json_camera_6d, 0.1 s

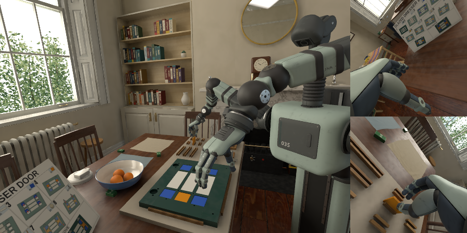R 135 132 1346, 8 97 23, -92 -2 40, 18, tips 13 24 105, 20 54 105, 5 54 105, -8 34 55. L 98 135 435, 6 97 23, 90 -15 42, 81, tips 13 10 103, 18 -89 104, 3 -89 105, -11 -90 102. Base. Camera 539, -6 -97 -23
{"right": {"position": [0.135, 0.132, 1.346], "rotation": [-0.393, 0.237, -0.888, -0.916, -0.021, 0.400], "gripper": 0.018, "thumb": [0.013, 0.024, 0.105], "index": [0.020, 0.054, 0.105], "middle": [0.005, 0.054, 0.105], "ring": [-0.008, 0.034, 0.055]}, "left": {"position": [0.098, 0.135, 0.435], "rotation": [-0.439, -0.179, 0.880, 0.896, -0.150, 0.417], "gripper": 0.081, "thumb": [0.013, 0.010, 0.103], "index": [0.018, -0.089, 0.104], "middle": [0.003, -0.089, 0.105], "ring": [-0.011, -0.090, 0.102]}, "base": [0.000, 0.000, 0.000]}

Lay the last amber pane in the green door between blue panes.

{"right": {"position": [0.138, 0.135, 1.359], "rotation": [-0.394, 0.237, -0.888, -0.917, -0.034, 0.398], "gripper": 0.018, "thumb": [0.013, 0.024, 0.104], "index": [0.020, 0.054, 0.105], "middle": [0.005, 0.055, 0.105], "ring": [-0.008, 0.034, 0.055]}, "left": {"position": [0.098, 0.136, 0.435], "rotation": [-0.440, -0.180, 0.880, 0.896, -0.150, 0.417], "gripper": 0.081, "thumb": [0.013, 0.010, 0.103], "index": [0.018, -0.089, 0.104], "middle": [0.003, -0.089, 0.105], "ring": [-0.011, -0.090, 0.102]}, "base": [0.000, 0.000, 0.000]}
